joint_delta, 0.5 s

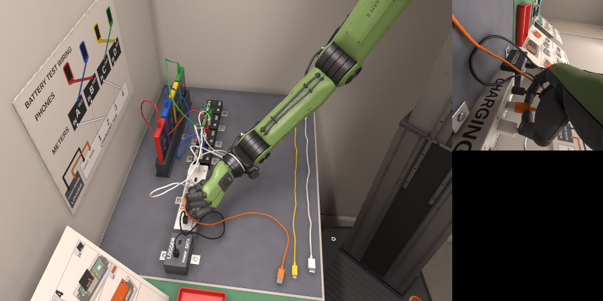R joints -2 18 60 15 -48, 512 -371 68, 65 -61 -45, 72 68 12, 3, tips 17 34 106, 22 58 109, 7 45 62, -10 44 55. Torso joints 925. Base. Camera 808 88 824, -47 -50 -73, -72 69 0

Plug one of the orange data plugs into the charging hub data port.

R502499491507500497t503521487i501479485m500499501r500500500
